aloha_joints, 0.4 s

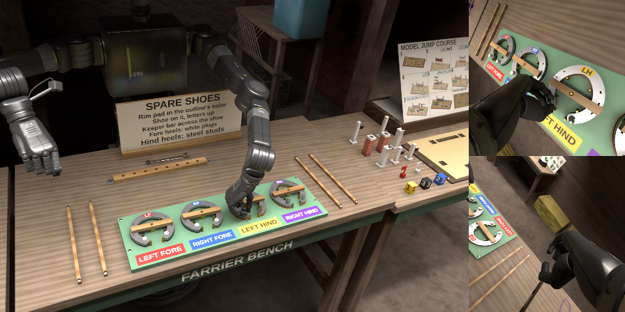R joints 90 66 -72 92 87 -71 6, 524 -357 301, 0 1 -100, 94 35 0, 10, tips 17 29 106, 17 65 108, 7 43 74, -10 40 66, -22 39 59. L joints 72 15 -74 41 85 -85 -93, 580 163 52, 17 34 -93, 40 84 38, 0, tips 18 -38 123, 25 -59 126, 5 -47 122, -10 -42 56, -22 -42 51. Torso joints 379. Base. Camera 1366 -294 920, -72 37 -59, 41 91 7
[1.265, 0.257, -1.283, 0.711, 1.482, -1.477, -1.615, 0.00, 0.018, -0.038, 0.123, 0.025, -0.059, 0.126, 0.005, -0.047, 0.122, -0.010, -0.042, 0.056, -0.022, -0.042, 0.051, 1.566, 1.153, -1.257, 1.605, 1.519, -1.233, 0.103, 0.10, 0.017, 0.029, 0.106, 0.017, 0.065, 0.108, 0.007, 0.043, 0.074, -0.010, 0.040, 0.066, -0.022, 0.039, 0.059, 0.379, 0.000, 0.000, 0.000]

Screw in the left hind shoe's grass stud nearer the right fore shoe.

[1.286, 0.228, -1.339, 0.669, 1.515, -1.543, -1.931, 0.00, 0.017, -0.049, 0.119, 0.022, -0.049, 0.123, 0.005, -0.048, 0.122, -0.010, -0.043, 0.056, -0.022, -0.042, 0.051, 1.565, 1.153, -1.257, 1.607, 1.518, -1.232, 0.104, 0.10, 0.017, 0.029, 0.106, 0.017, 0.065, 0.108, 0.007, 0.043, 0.074, -0.010, 0.041, 0.066, -0.021, 0.039, 0.059, 0.380, 0.000, 0.000, 0.000]
